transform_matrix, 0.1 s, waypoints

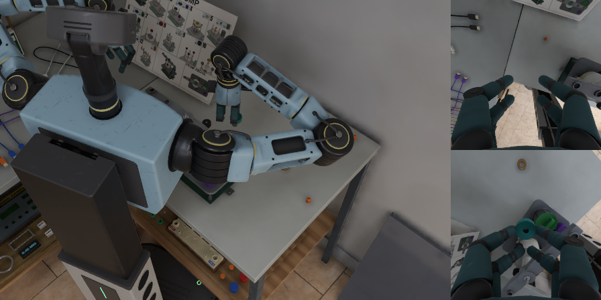R 313 -170 230, 1 0 -100, -96 -28 -1, 26, tips 18 -21 130, 19 21 130, -19 9 127, -19 -9 127. L 347 192 259, 0 0 -100, 0 -100 0, 38, tips 19 27 131, 19 -27 131, -19 -27 131, -19 27 131. Base. Camera -469 -499 1230, 54 24 -81, 40 -92 0
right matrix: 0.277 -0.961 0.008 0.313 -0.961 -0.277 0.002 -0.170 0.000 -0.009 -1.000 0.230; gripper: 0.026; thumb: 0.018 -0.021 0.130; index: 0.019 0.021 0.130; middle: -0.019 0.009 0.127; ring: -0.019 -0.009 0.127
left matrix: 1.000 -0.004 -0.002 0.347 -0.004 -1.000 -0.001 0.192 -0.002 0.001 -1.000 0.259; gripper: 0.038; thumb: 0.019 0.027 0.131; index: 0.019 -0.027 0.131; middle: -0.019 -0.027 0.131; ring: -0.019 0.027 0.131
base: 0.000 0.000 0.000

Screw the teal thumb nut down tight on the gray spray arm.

right matrix: 0.289 -0.957 -0.004 0.279 -0.957 -0.289 0.001 -0.061 -0.002 0.004 -1.000 0.250; gripper: 0.011; thumb: 0.018 -0.014 0.128; index: 0.019 0.009 0.127; ring: -0.019 -0.010 0.127
left matrix: 1.000 -0.005 -0.002 0.348 -0.005 -1.000 -0.002 0.192 -0.002 0.002 -1.000 0.260
